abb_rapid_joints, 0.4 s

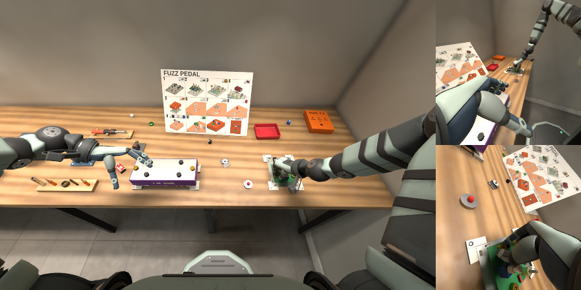R joints 128 29 -5 119 -19 16 -61, 457 -243 33, 0 0 -100, 87 50 0, 4, tips 14 27 104, 13 50 106, 6 38 53, -8 36 47. L joints 154 43 -19 111 -39 -58 -35, 354 239 225, -56 -51 -66, -67 75 -1, 81, tips 13 10 103, 18 -89 104, 3 -89 105, -11 -90 102. Torso joints 738. Base. Head 0 52. Camera 129 1 645, 62 0 -78, 0 -100 0
T_ROB_R: MoveAbsJ [127.7,28.8,-5.2,118.9,-19.0,15.6,-60.7], vmax, fine, tool0;
T_ROB_R: g_MoveTo 4.3;
T_ROB_R: Set_thumb [14.1,27.1,104.4];
T_ROB_R: Set_index [13.2,50.3,105.7];
T_ROB_R: Set_middle [5.9,37.8,53.0];
T_ROB_R: Set_ring [-8.4,36.0,46.6];
T_ROB_L: MoveAbsJ [154.4,43.2,-19.4,111.4,-38.5,-57.6,-34.9], vmax, fine, tool0;
T_ROB_L: g_MoveTo 80.6;
T_ROB_L: Set_thumb [12.6,10.3,103.3];
T_ROB_L: Set_index [17.8,-89.0,104.3];
T_ROB_L: Set_middle [3.3,-89.5,105.3];
T_ROB_L: Set_ring [-10.6,-90.1,102.1];
Set_torso [737.8];
Set_base [0.0,0.0,0.0];
Set_head [0.0,51.5];

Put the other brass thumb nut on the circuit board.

T_ROB_R: MoveAbsJ [127.6,28.7,-5.1,118.9,-18.9,15.7,-60.7], vmax, fine, tool0;
T_ROB_R: g_MoveTo 11.8;
T_ROB_R: Set_thumb [13.6,21.5,104.5];
T_ROB_R: Set_index [13.2,56.4,106.0];
T_ROB_R: Set_middle [5.8,37.8,52.9];
T_ROB_R: Set_ring [-8.4,36.0,46.5];
Set_head [-0.1,51.5];
